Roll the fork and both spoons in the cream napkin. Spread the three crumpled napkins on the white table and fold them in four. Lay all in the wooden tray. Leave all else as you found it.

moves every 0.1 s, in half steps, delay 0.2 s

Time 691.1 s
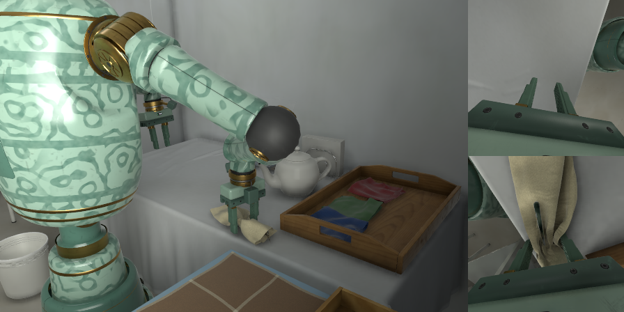C518 R500624468500600500581500558051e512543402 L430596565510599490429500430035e354539585

hold
R499500499500500500497
hold
R500498500500500500497
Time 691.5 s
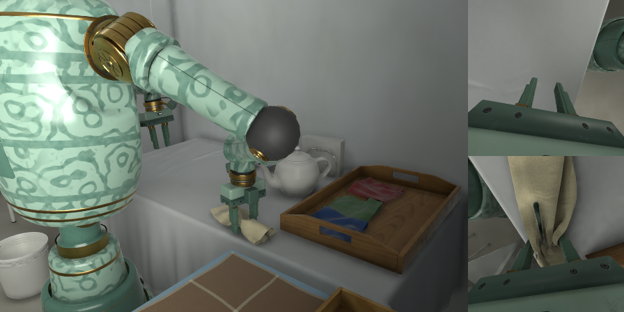C518 R500624468500600500581500558045e512543402 L430596565510599490429500430035e354539585

hold
R500500500500500500497
hold
R499500499500500500497
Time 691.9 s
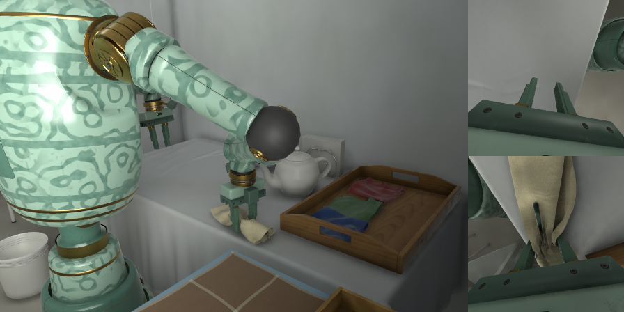C518 R500624468500600500581500558039e512543402 L430596565510599490429500430035e354539585

hold
hold
R500498500500500500497
hold
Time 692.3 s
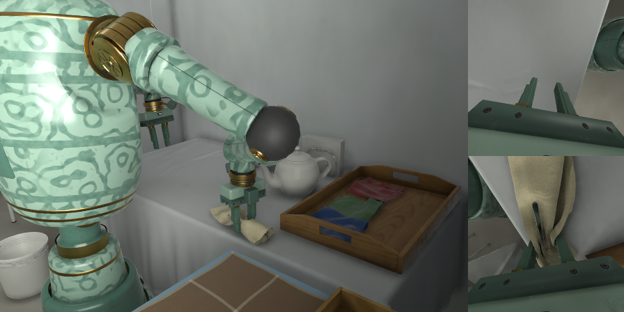C518 R500624468500600500581500558036e512543402 L430596565510599490429500430035e354539585

R500498500500500500497
hold
hold
hold
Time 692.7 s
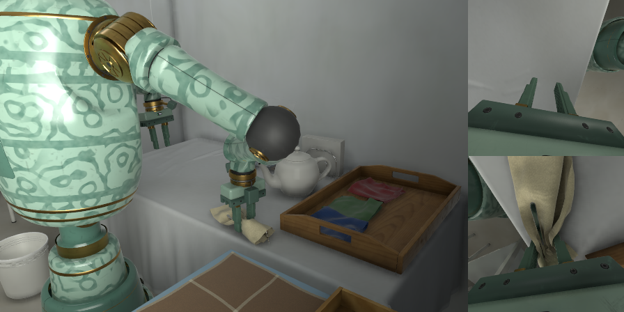C518 R500624468500600500581500558031e512543402 L430596565510599490429500430035e354539585

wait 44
R499500499500500500497
R499500499500500500509
hold
R500500500500500500497
R500500500500500500496
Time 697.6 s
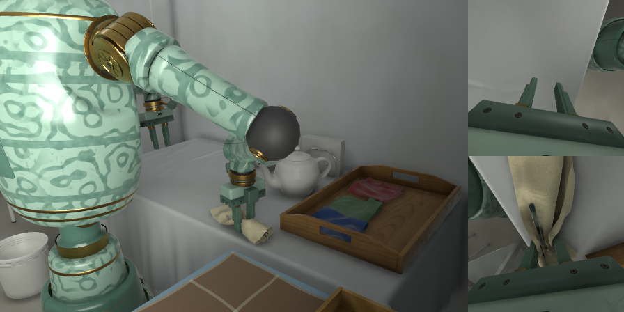C518 R499624468500600500581500558030e512543402 L430596565510599490429500430035e354539585

hold
R500500500500500500497
hold
hold
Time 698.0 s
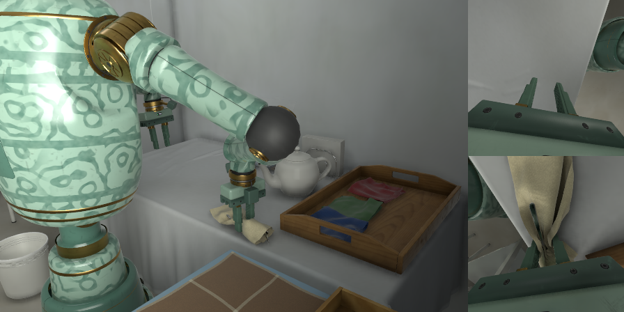C518 R500624468499600500581500558023e512543402 L430596565510599490429500430035e354539585

hold
R500498500500500500497
R499498499500500500496
hold
